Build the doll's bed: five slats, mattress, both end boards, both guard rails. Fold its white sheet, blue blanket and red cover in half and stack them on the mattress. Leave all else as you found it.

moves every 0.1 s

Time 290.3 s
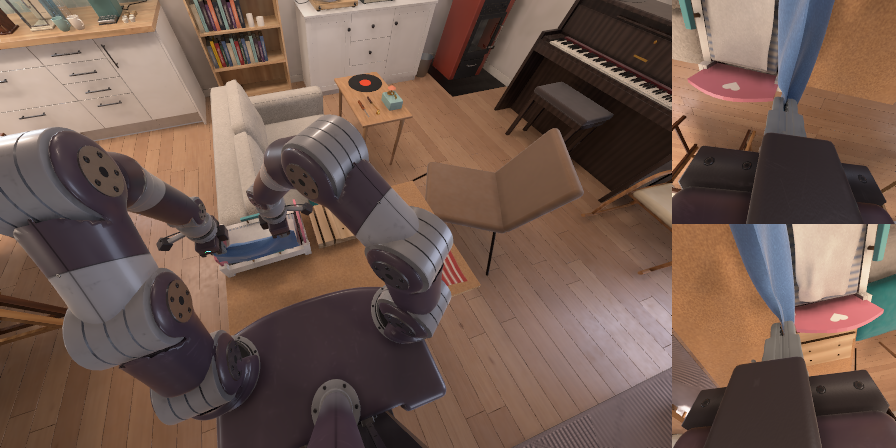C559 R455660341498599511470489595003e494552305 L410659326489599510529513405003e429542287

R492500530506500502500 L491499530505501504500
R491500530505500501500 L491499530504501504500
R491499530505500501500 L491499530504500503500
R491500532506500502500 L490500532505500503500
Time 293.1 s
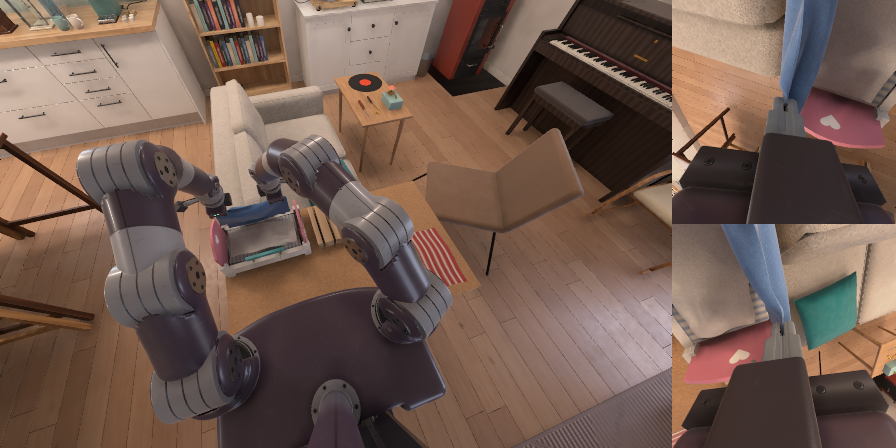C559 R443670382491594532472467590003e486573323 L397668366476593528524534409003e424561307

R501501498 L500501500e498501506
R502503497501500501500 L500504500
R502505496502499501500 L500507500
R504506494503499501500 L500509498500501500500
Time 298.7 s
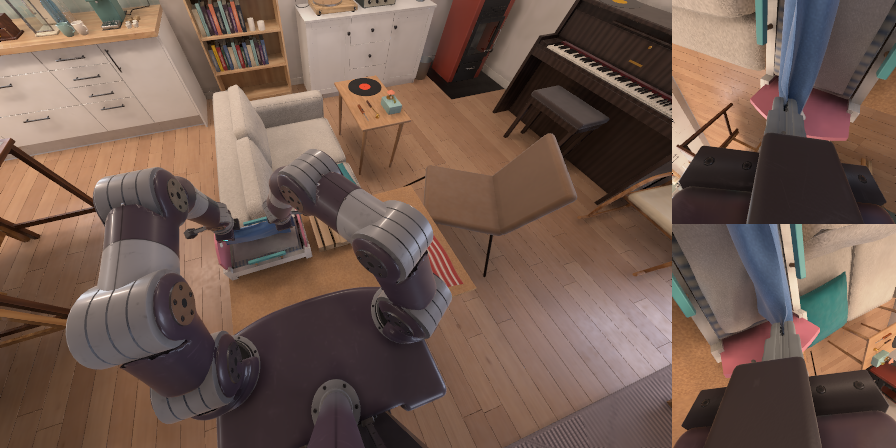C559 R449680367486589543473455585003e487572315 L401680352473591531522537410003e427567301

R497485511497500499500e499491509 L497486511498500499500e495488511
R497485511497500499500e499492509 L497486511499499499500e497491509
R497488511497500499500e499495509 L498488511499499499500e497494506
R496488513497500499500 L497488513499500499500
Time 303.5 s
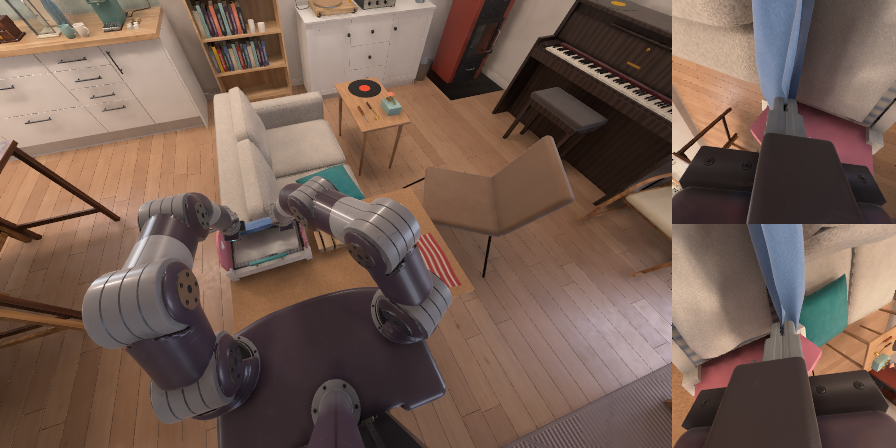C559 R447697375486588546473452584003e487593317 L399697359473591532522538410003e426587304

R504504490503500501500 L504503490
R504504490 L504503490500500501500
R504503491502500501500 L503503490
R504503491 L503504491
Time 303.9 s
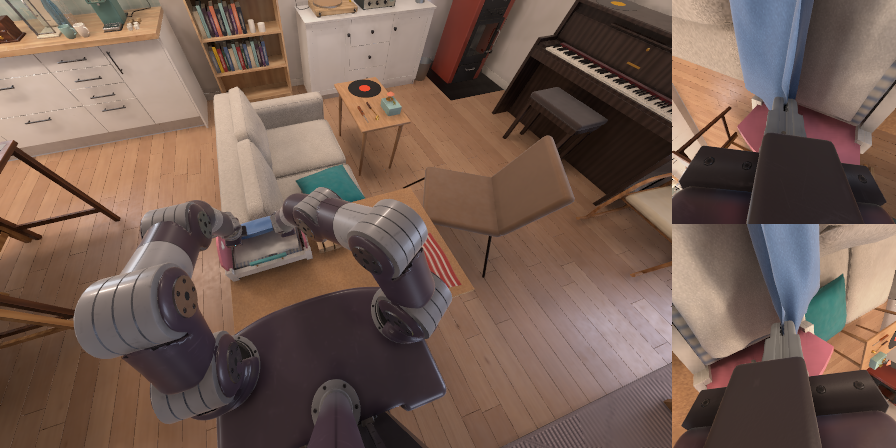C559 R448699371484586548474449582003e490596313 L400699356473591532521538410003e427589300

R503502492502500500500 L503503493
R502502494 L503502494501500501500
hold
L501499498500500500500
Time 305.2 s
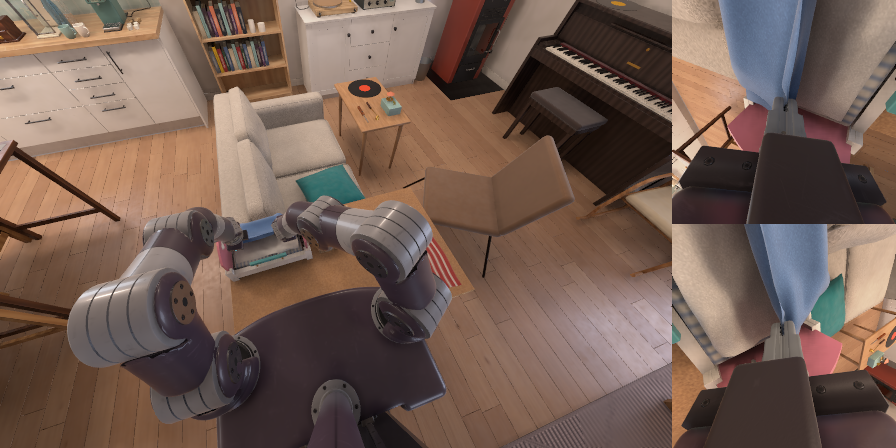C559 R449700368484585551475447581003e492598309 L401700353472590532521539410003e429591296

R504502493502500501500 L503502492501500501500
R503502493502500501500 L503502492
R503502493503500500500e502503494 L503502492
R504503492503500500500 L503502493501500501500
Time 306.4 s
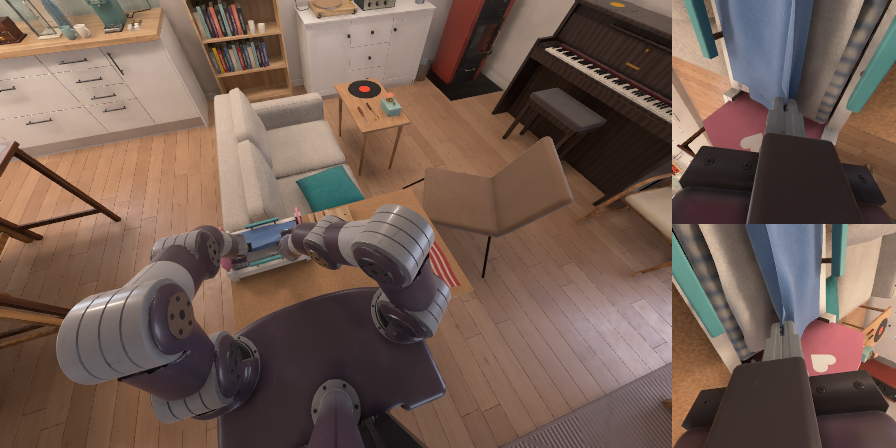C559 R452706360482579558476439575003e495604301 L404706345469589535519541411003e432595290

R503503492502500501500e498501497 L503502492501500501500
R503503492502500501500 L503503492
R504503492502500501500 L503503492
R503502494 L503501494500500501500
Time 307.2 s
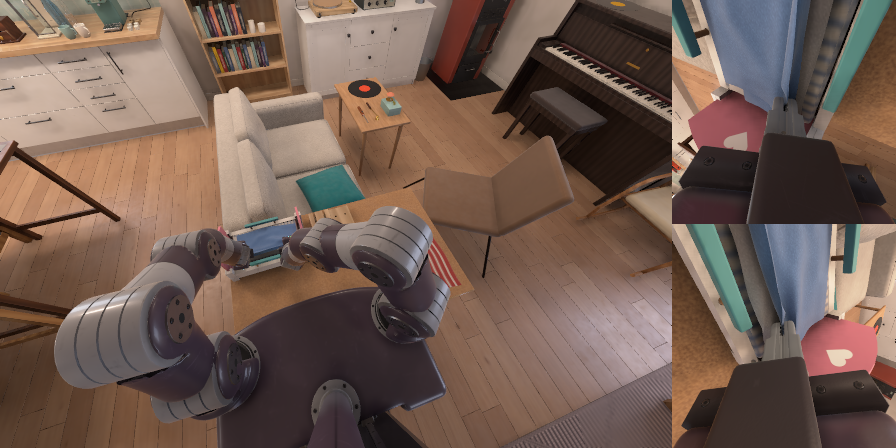C559 R453708355480576561477435573003e493603300 L405708340468588535518542411003e432595289

R502499499
hold
hold
hold
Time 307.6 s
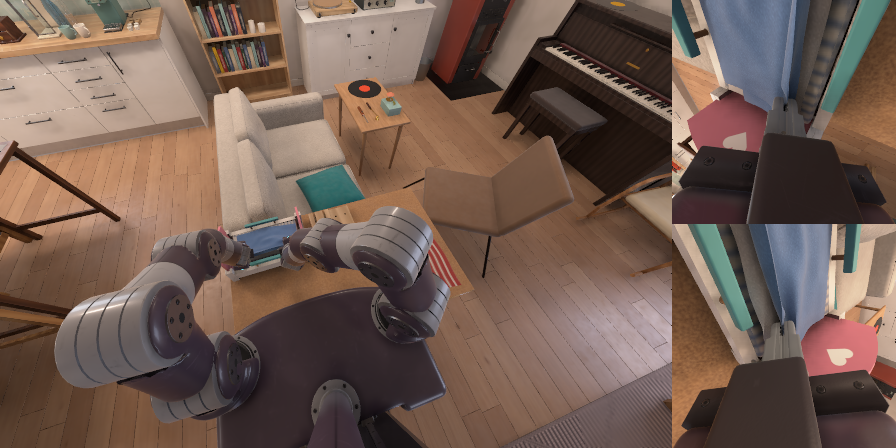C559 R453708355480576561477436573003e493603300 L405708340468588535518542411003e432595289

R500495500499500500500 L500495500e498494505
R500491501497500499500 L500491501499500499500
R500488502496500499500 L500487502498499499500
R499485503495500498500 L499484502497499498500
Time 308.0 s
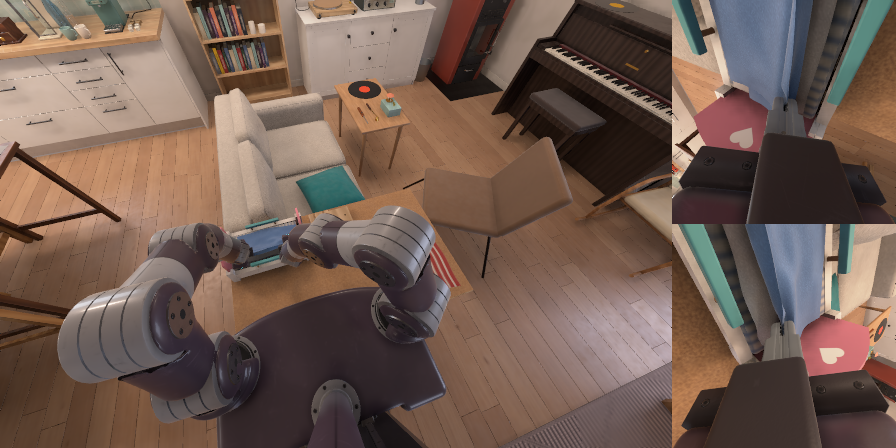C559 R453706356481579558476439576003e493601301 L405706340469589533519540410003e432593292

R499482503494500498500 L499481503497499498500
R499482503493501498500 L499481503497499498500
R500482503493501498500 L499482503497499499500
R499482503493500497500 L499481502497499498500
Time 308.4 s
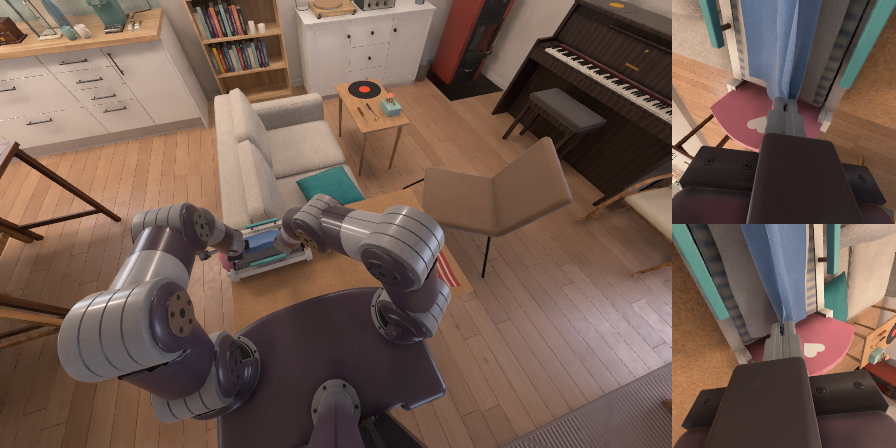C559 R452698357484585550475448581003e491591305 L405698342471591529521536409003e430583296

R500482501493500497500 L500482501497499498500
R500482500493500498500 L500482500496499498500
R500482500493500498500 L501482500496500497500
R501482500493500497500 L501481499496499496500
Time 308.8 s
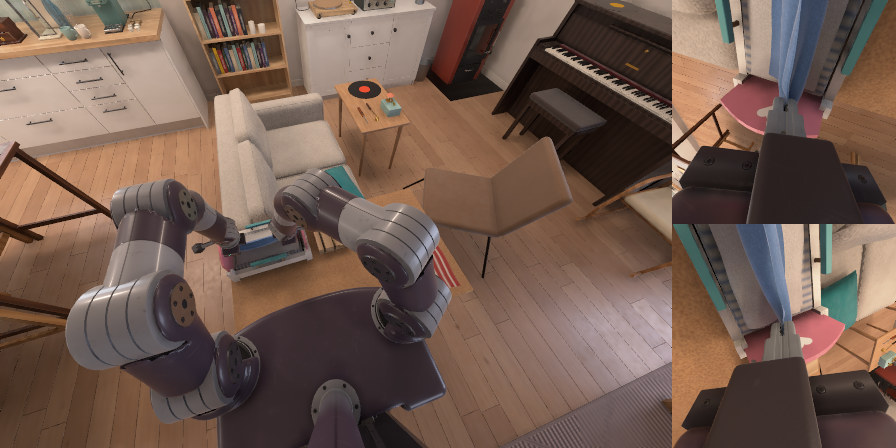C559 R452691358487590541473457586003e488580310 L404690342475594524523530408003e428574300

R501482499493500497500 L500482498495499497500
R501482498492500497500 L501482497495499497500
R502482497492501497500 L501482497495499496500
R503482497493501497500 L501482497496499496500
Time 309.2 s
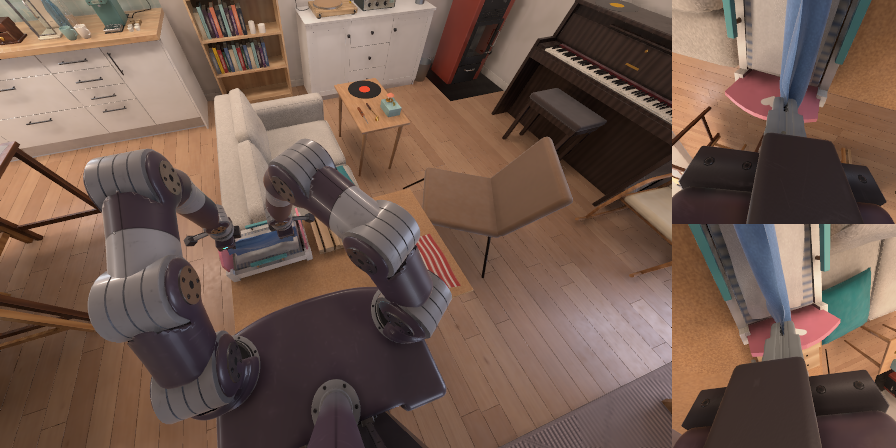C559 R452683357490595531472467590003e484569315 L404682342479596518526523406003e425564305

R503483496493500498500 L502484495496499497500
R503485494493500498500 L503485493495499497500e500491493
R503486492493500497500 L503487491495499497500e500493491
R504489489492500497500 L505489489496500496500
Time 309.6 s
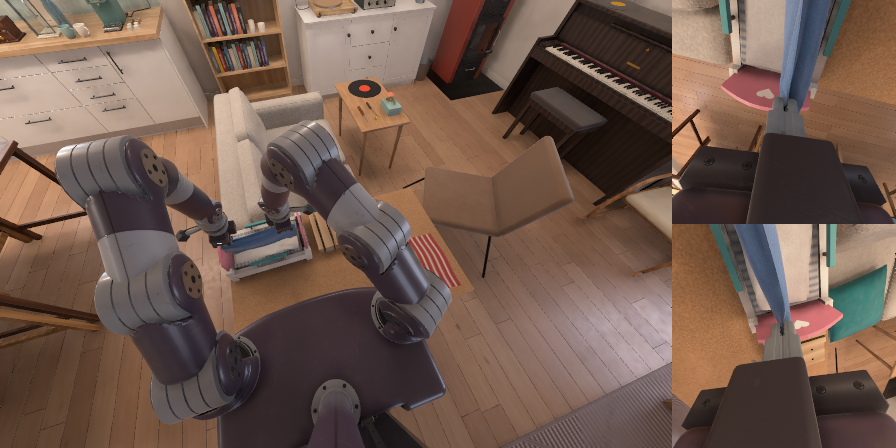C559 R453675355494597522471477593003e485562316 L405675339483598512528516405003e425557303

R504490488493500498500 L505491488496500496500
R505494486493500498500 L506495486496499496500
R505496484493500498500 L506497484496499497500
R506498482494500499500 L506498482496500497500
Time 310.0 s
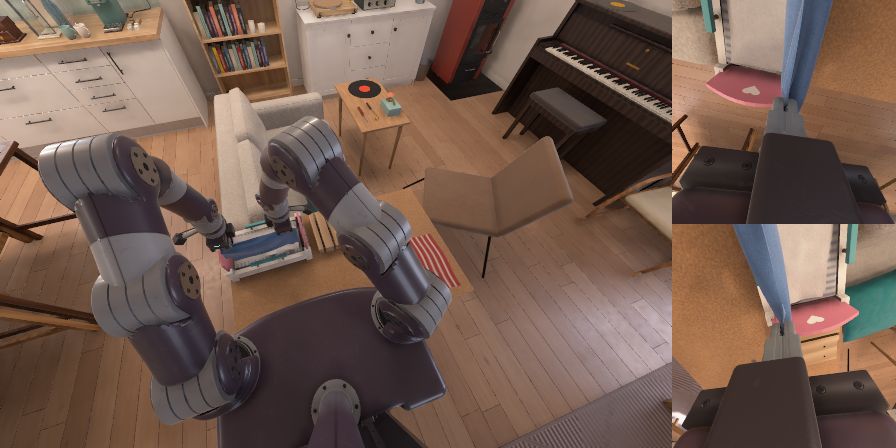C559 R454674349496599512470487595003e486560315 L407674333488599506529509405003e424554301

R507499480494500498500 L507499481496500497500
R507500480494500498500 L507499481497500497500
R507501482494500498500 L507502482497500496500
R506503484494500498500 L506504485496499496500
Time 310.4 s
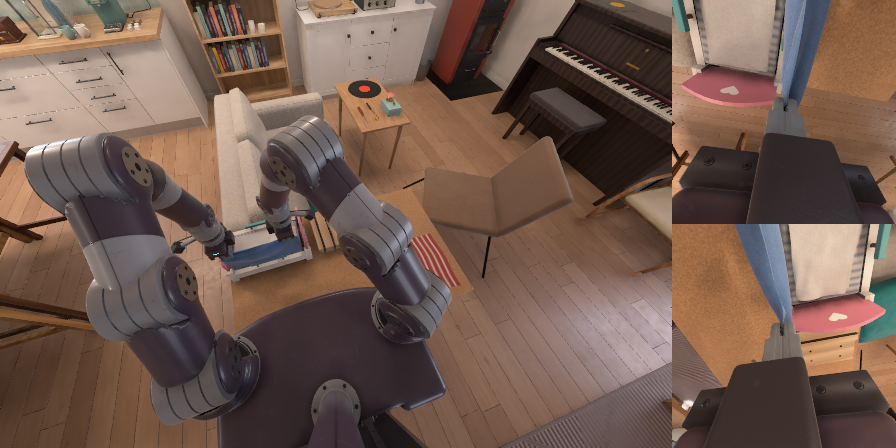C559 R457674341499600504470496595003e486558314 L409674326494600501530503405003e424553299

R505507487496500499500 L504506488
R504509490497500499500 L504509490498500499500
R503511493 L503511493
R503514495 L502513495
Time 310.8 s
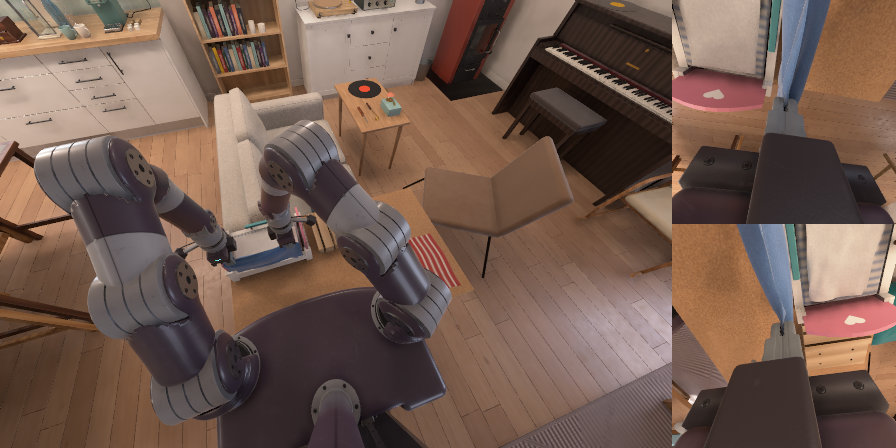C559 R458679337500600500470500595003e485560314 L410679322495600498530500405003e422555301

R502516497 L501515497
R501516498 L501516498
R501513499 L501514499
R501510499 L502510499
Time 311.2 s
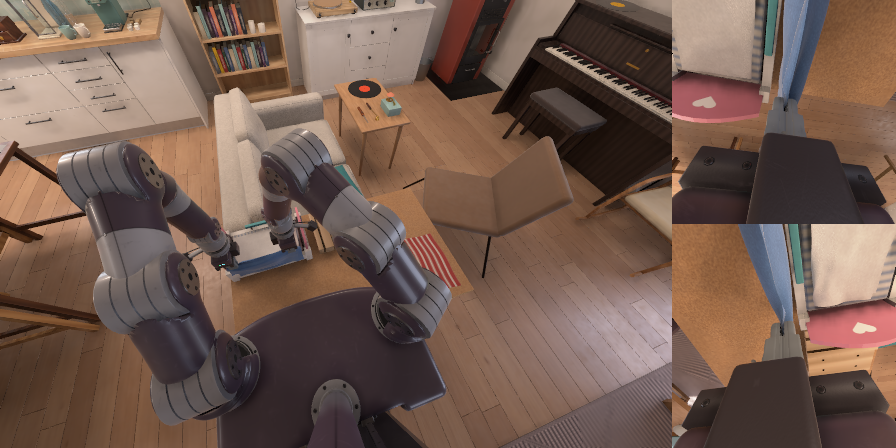C559 R458685337500600500470500595003e482565316 L411685322495600498530500405003e421560304

hold
R502501499 L501500499
L501499499
hold
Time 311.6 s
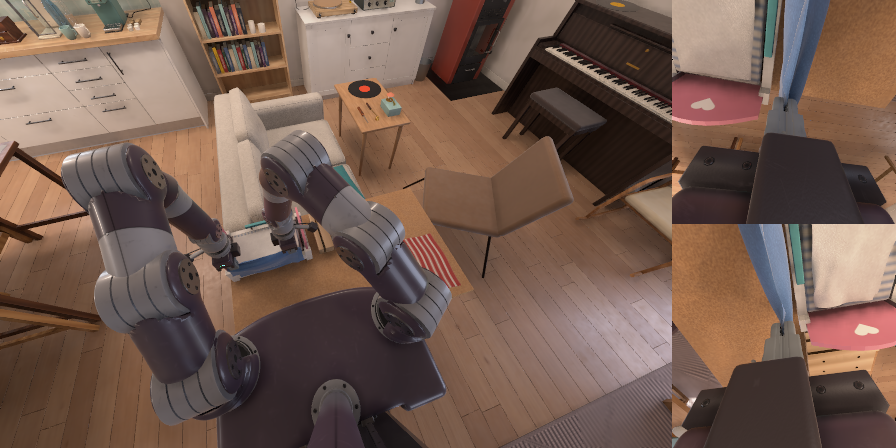C559 R458686337500600500470500595003e482566317 L411686322495600498530500405003e420562305

hold
hold
hold
R500500501 L500500501
R500502503 L500502503
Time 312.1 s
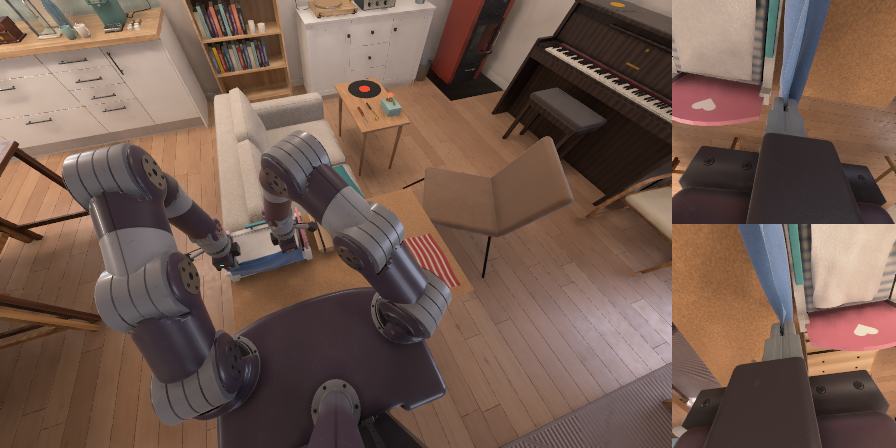C559 R458686337500600500470500595003e482566317 L410686322495600499530500405003e420562305

R499504506499500500500 L499504505
R498505508 L499505507499500500500
R498505508 L498504509
R498505508 L499505508499499499500
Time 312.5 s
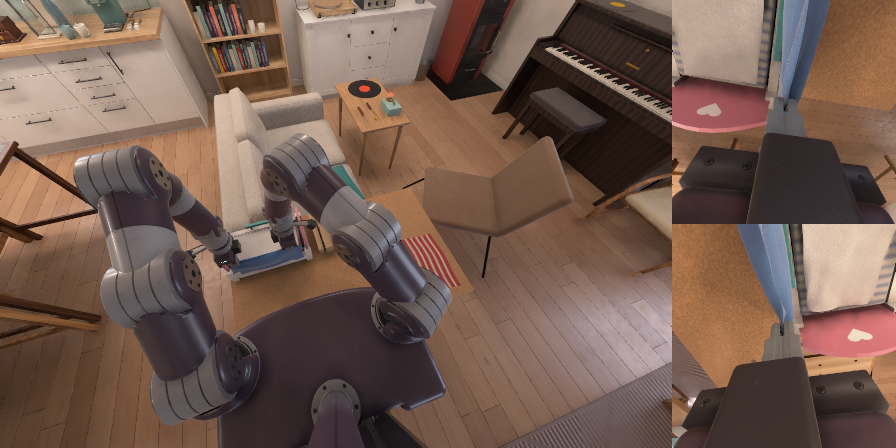C559 R457689341500600499470501595003e481569319 L410689326495600497530499405003e420565307

R499505507499499500500 L498505508
R498505508 L498505508499500500500
R498505508 L498504508499500500500
R498505508 L499505509499500500500
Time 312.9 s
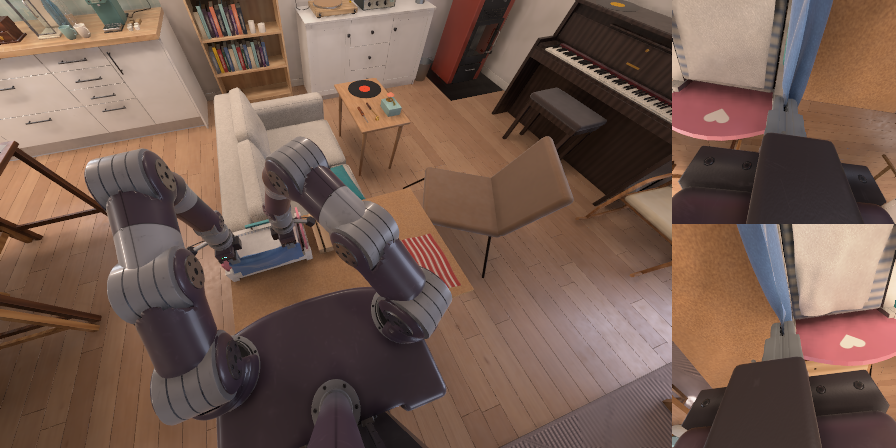C559 R456691344501600498469502595003e481573321 L408691329496600495531497405003e419568309

R498505508 L498505509499500500500
R498505508499500500500 L498504509499500500500
R498505508 L498504508
R499505508 L498504508499500500500
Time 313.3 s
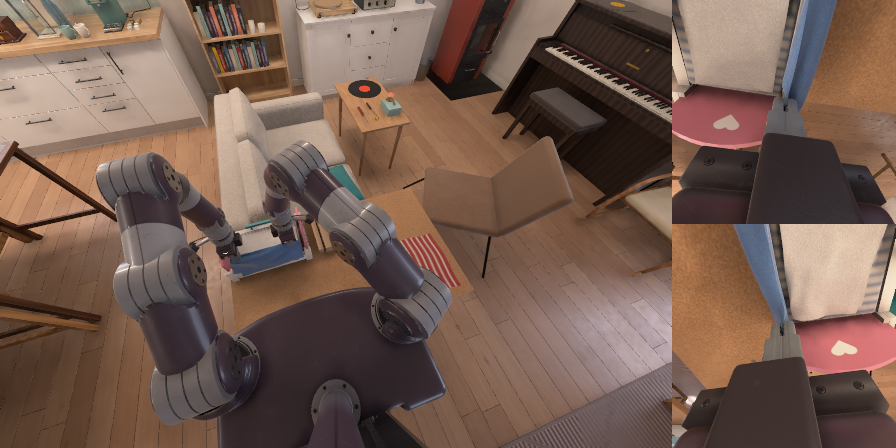C559 R455694348501600497469503595003e481577324 L407694333497600494531495405003e419572312

R498504509 L498504508
R498504509 L498504509499500499500
R498504508499500500500 L498504509
R498504508 L498504508499500500500
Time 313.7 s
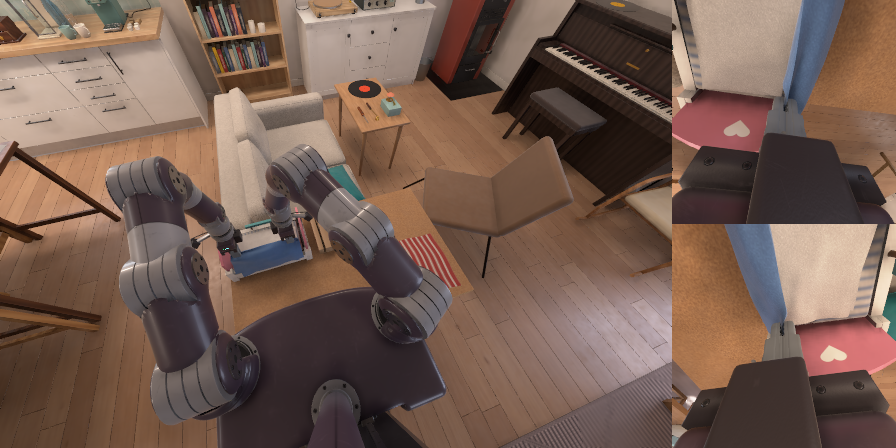C559 R453696352501600496469504595003e480581326 L406696337498600492531493405003e418575313

R498504509 L498504508499500500500
R498504509 L498504509
R498504508500500500500 L498503509499500500500
R498504509 L498503509
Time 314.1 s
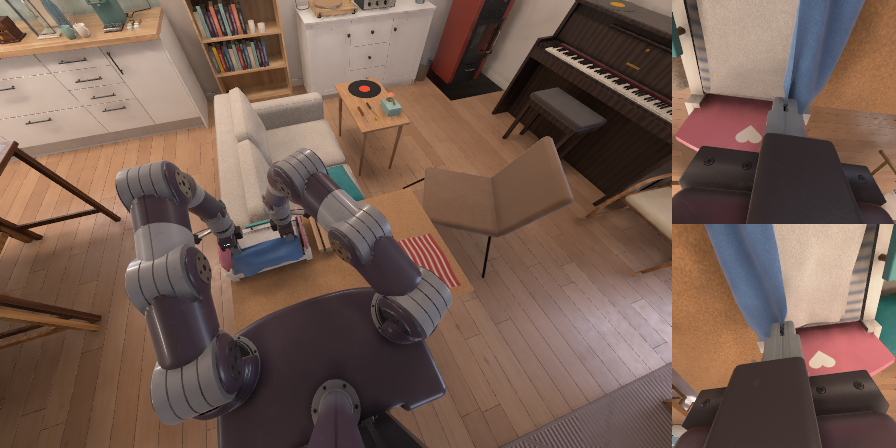C559 R452698356501600496469504595003e480585328 L405698341498599490530491405003e418579315

R498503509499500500500 L498504509499500500500
R498504508 L498504509
R498504509 L498504508499500500500
R498504509500500500500 L498503509499500500500
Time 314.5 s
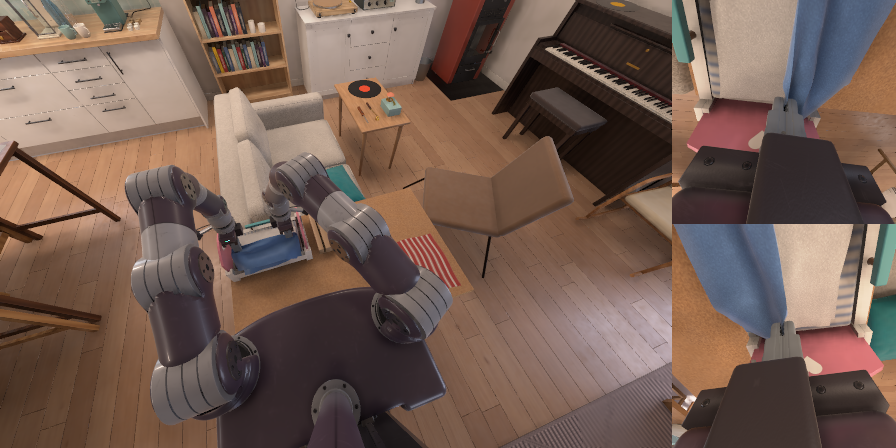C559 R451700360501600495469506595003e480589330 L403700345498599488531489405003e417583317

R498503509 L498503509
R497503509 L498503509499500499500
R498504508499500500500 L498504508
R498504509 L498504509
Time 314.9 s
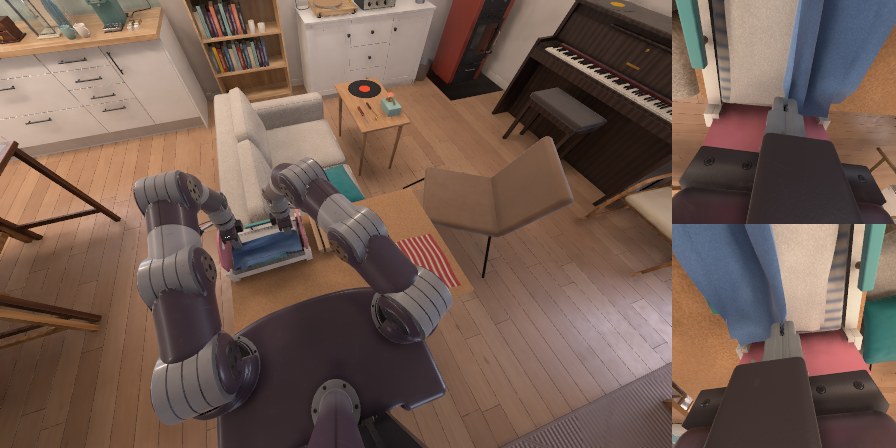C559 R450702364502600493469507595003e481594332 L402702349499599486530487406003e417588318

R498504509 L497504510499500500500
R497504509499500500500 L498504509
R497504509 L498504509
R498505509 L498504509500500500500
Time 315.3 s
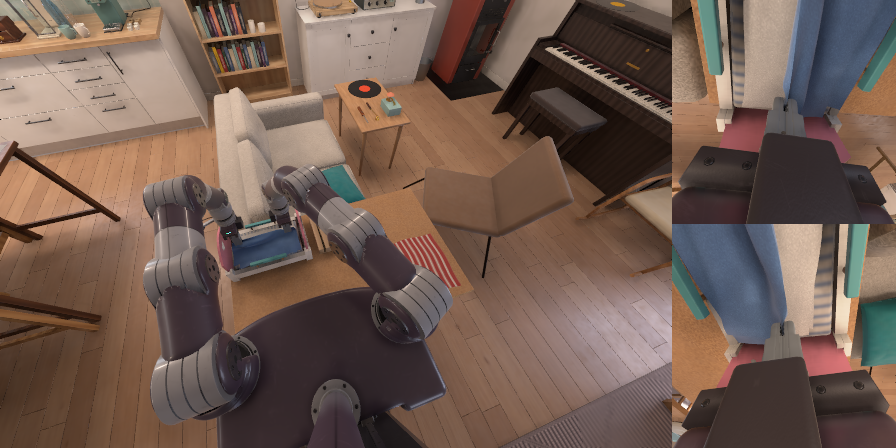C559 R448704368502600492469508595003e481600333 L401704353500599485530486406003e417594319

R498504509 L498504508
R499505508 L498504509
R499505507 L498505508
R498505506 L498506506
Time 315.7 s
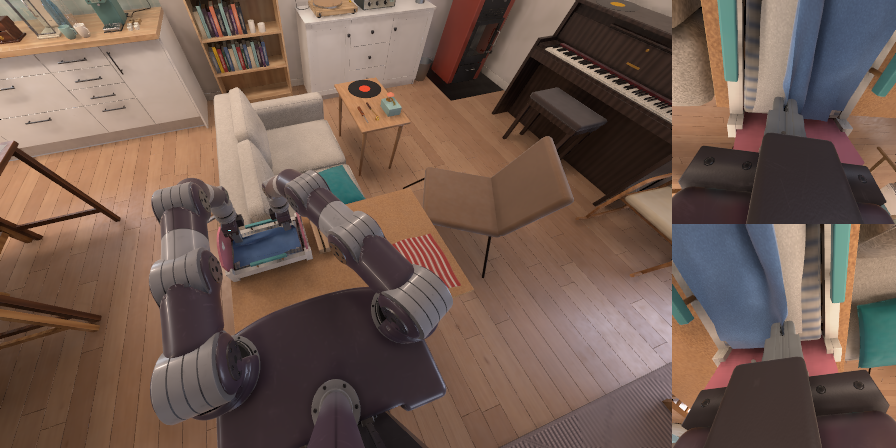C559 R447707372502600492469508595003e481606334 L399707357500599485530485406003e416599320

R498504505 L499505505
R500504503 L500503504
hold
hold
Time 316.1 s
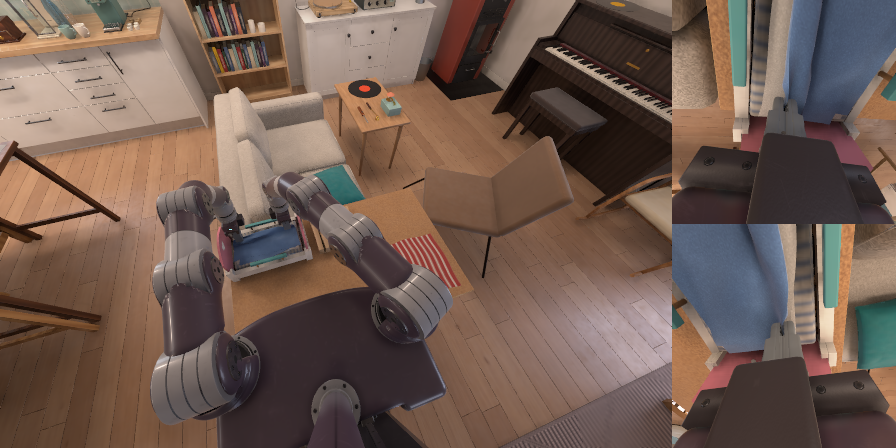C559 R446708374502600492470508595003e482610335 L399708359500599485530485406003e416603321

hold
hold
hold
R501499500500500500510 L500499500500500500506
R501498500500500500515 L500499500500500500514
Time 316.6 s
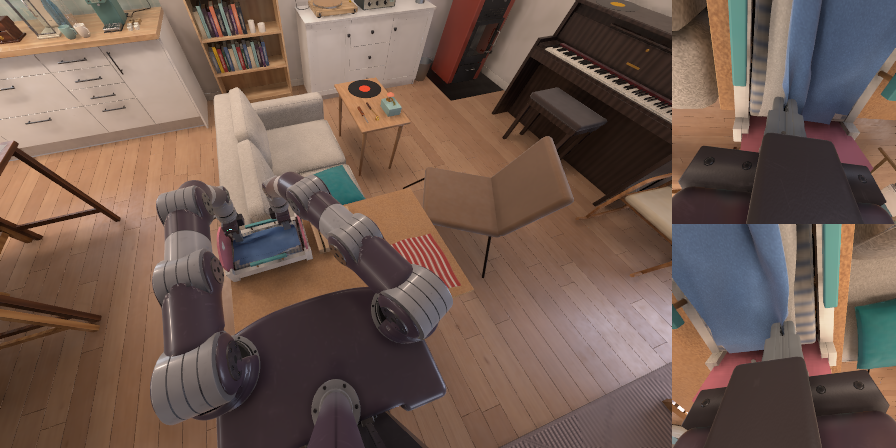C559 R446708374502600492469508595003e481610335 L399708359500599485530486406003e416603321

R501498500 L501498500
R501498500 L501498500
hold
R501499499
